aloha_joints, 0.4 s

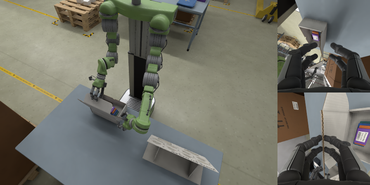R joints -25 -16 66 81 21 -112 -125, 573 -40 1080, 65 1 -76, -76 -2 -65, 0, tips 19 -10 148, 18 5 145, -18 5 145, -18 -10 147. L joints 16 48 31 15 101 -151 -117, 615 202 1032, -19 -64 -74, 96 2 -26, 34, tips 19 25 147, 18 -25 147, -18 -25 147, -18 25 147. Torso joints 760. Base. Camera 974 479 1959, -54 -25 -80, -45 89 2
[0.278, 0.830, 0.547, 0.262, 1.766, -2.638, -2.038, 0.27, 0.019, 0.025, 0.147, 0.018, -0.025, 0.147, -0.018, -0.025, 0.147, -0.018, 0.025, 0.147, -0.442, -0.286, 1.148, 1.408, 0.364, -1.950, -2.189, 0.00, 0.019, -0.010, 0.148, 0.018, 0.005, 0.145, -0.018, 0.005, 0.145, -0.018, -0.010, 0.147, 0.760, 0.000, 0.000, 0.000]

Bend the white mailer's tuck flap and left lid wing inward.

[0.278, 0.829, 0.549, 0.261, 1.766, -2.638, -2.037, 0.27, 0.019, 0.025, 0.147, 0.018, -0.025, 0.147, -0.018, -0.025, 0.147, -0.018, 0.025, 0.147, -0.441, -0.286, 1.149, 1.406, 0.367, -1.951, -2.190, 0.09, 0.019, -0.018, 0.147, 0.018, 0.014, 0.146, -0.018, 0.014, 0.145, -0.018, -0.018, 0.147, 0.760, 0.000, 0.000, 0.000]
